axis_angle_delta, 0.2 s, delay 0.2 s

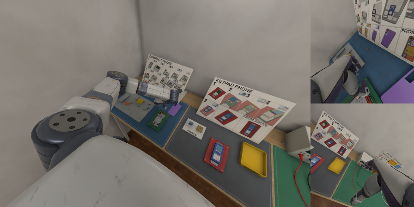R 405 -425 1266, 0 0 -100, 100 0 0, 96, tips 15 -12 123, 21 106 124, 4 106 125, -13 107 122, -28 104 102. L 542 335 897, 0 1 -100, -15 -99 -1, 24, tips 17 -21 107, 16 -77 109, 7 -43 74, -10 -40 66, -21 -39 59. Head 39 50. Camera 110 48 1540, 50 40 -77, 62 -78 0

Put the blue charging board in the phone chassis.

right position: 0.0 0.0 0.0; rotation: -0.88 0.48 -0.04 0.1
left position: -5.5 6.8 -0.3; rotation: -0.05 0.03 -1.00 6.4; gripper: 1.8; thumb: 0.0 -0.2 0.0; index: 0.0 0.7 -0.1; middle: 0.0 0.0 0.0; ring: 0.0 0.0 0.0; little: 0.0 0.0 0.0
